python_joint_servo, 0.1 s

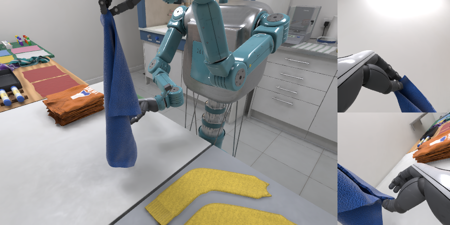R joints 48 -3 -73 72 -41 -85 172, 608 19 962, 92 34 -22, 35 -94 0, 30, tips 15 24 125, 21 68 126, 4 69 125. L joints 71 1 -6 92 -145 70 172, 649 80 1326, 63 -43 -64, -53 36 -77, 0, tips 16 -36 126, 22 -50 126, 3 -47 125. Torso joints 331. Base. Camera 886 553 1364, -57 -62 -54, -74 68 0
right.servo_j([0.845, -0.045, -1.271, 1.263, -0.709, -1.481, 2.997])
right.gripper.move(0.030)
right.move_thumb(0.015, 0.024, 0.125)
right.move_index(0.021, 0.068, 0.126)
right.move_middle(0.004, 0.069, 0.125)
left.servo_j([1.239, 0.022, -0.111, 1.611, -2.533, 1.230, 3.008])
left.gripper.move(0.000)
left.move_thumb(0.016, -0.036, 0.126)
left.move_index(0.022, -0.050, 0.126)
left.move_middle(0.003, -0.047, 0.125)
torso.move(0.331)
base.move(0.000, 0.000, 0.000)

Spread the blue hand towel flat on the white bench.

right.servo_j([0.836, -0.043, -1.252, 1.277, -0.710, -1.464, 2.972])
right.gripper.move(0.020)
right.move_thumb(0.015, 0.029, 0.125)
right.move_index(0.021, 0.062, 0.126)
right.move_middle(0.004, 0.064, 0.125)
left.servo_j([1.238, 0.022, -0.111, 1.611, -2.533, 1.229, 3.007])
left.move_thumb(0.017, -0.052, 0.120)
left.move_index(0.020, -0.040, 0.122)
left.move_middle(0.004, -0.044, 0.124)
base.move(0.000, 0.000, 0.001)
